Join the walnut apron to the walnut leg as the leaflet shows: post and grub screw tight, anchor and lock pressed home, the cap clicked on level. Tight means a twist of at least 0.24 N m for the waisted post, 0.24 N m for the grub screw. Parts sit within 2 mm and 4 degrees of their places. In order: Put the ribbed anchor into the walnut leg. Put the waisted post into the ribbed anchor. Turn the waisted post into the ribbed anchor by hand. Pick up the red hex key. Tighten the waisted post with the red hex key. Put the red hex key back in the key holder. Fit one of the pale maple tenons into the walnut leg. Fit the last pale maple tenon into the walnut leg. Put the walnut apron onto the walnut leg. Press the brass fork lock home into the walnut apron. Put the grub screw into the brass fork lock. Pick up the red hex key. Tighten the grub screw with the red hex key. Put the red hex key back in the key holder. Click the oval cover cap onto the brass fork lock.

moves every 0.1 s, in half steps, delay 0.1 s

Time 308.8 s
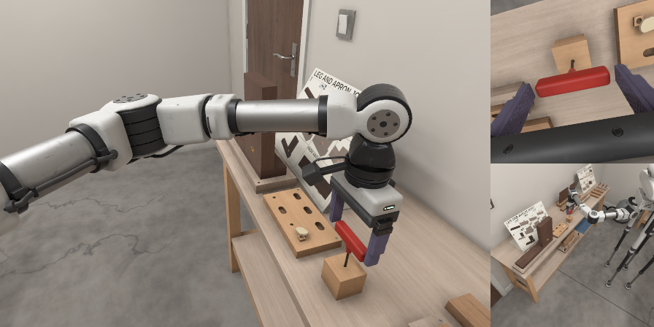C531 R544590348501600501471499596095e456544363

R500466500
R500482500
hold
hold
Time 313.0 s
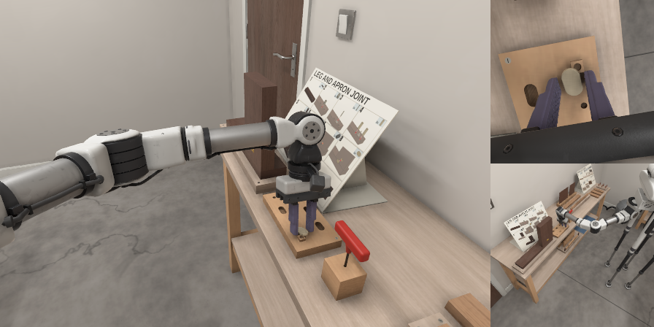C531 R529615378501596473406492466029e443560366

R500500500498500499483
hold
hold
hold
hold
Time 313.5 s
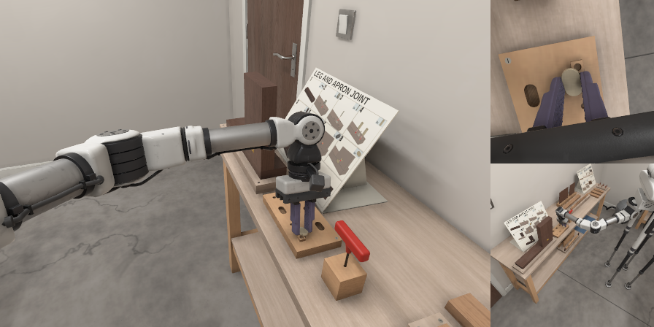C531 R529615378501596472406492466020e443560366

hold
R500500500500500500492
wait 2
R499488502
R499474508
R495456518499500497500
R486446525499502491500
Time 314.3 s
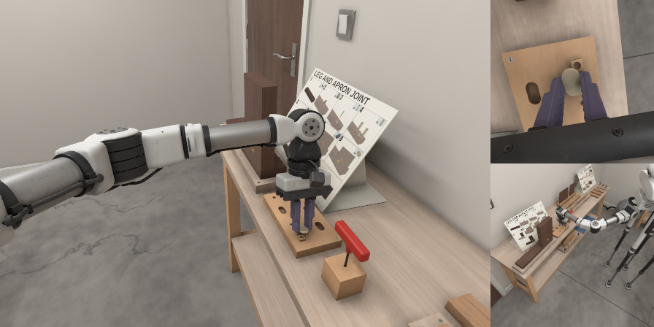C531 R529613379502596472406492466020e443559366

R467452537497506475500
R449468545492508459500
R432480553491510445500e369556506
R425482557493512440500e367572490
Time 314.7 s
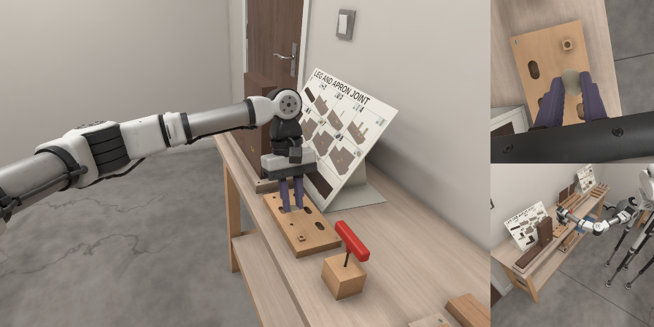C531 R523604386516594470405507470020e431558369

R421482560497510435500e376578476
R423482562502506434500e392580463
R431486574510498429500
R441490587520488426500
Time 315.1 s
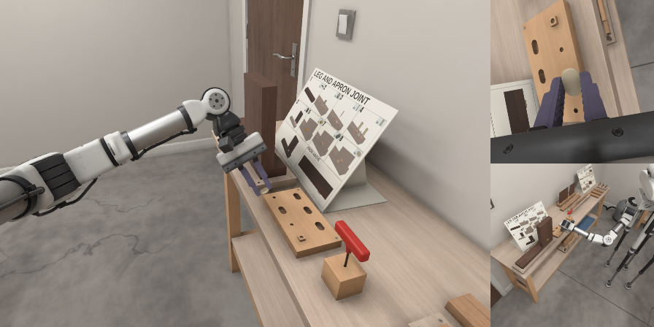C531 R505599400558574467419554477020e400579362

R455496601531474424500
R467500609538462423500
R474502614542452424500
R475502615542446428500
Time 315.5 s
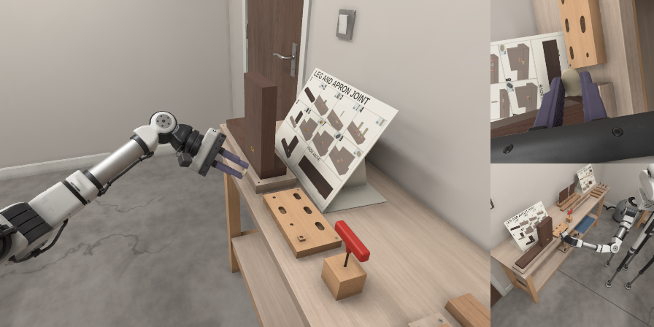C531 R495598421593535496464592483020e394600346

R480504608536452445500
R488510592525464462500
R501508565514480480500
R508506540
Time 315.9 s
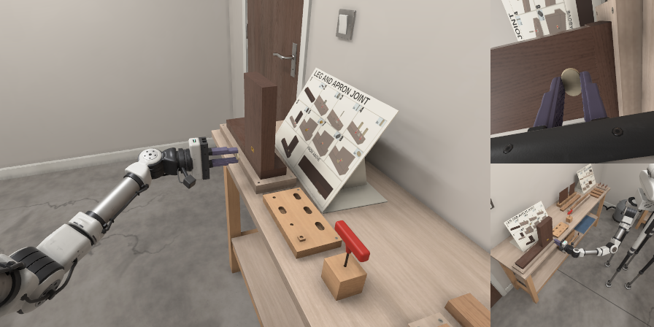C531 R491599442596498529502600501020e403608341

R508502518501498498500
hold
hold
hold
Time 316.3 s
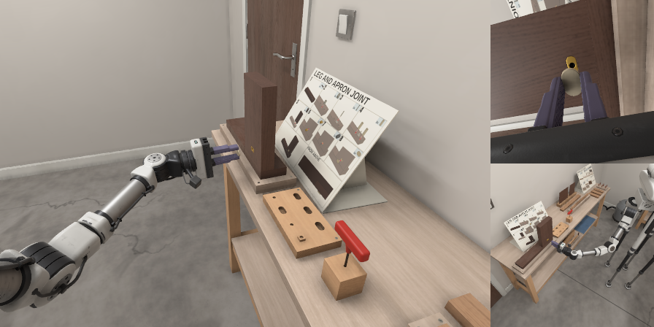C531 R491600445595496530504600502020e405607342

R503500499
hold
R503498499
hold
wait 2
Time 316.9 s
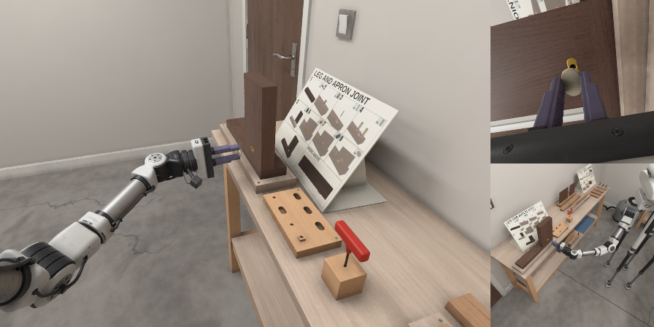C531 R492599445595496530504600502020e405607343

R502500501
R504500501
R506500502
R507500503501500503500
R510500502
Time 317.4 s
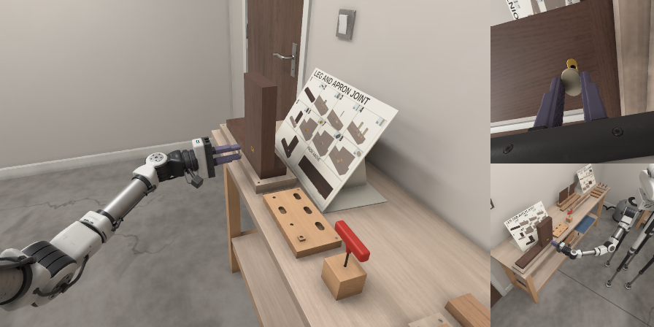C531 R493599446595496530503600502020e405606343

R510500502
R510500502
R509500504499500502500
R509500504501500503500
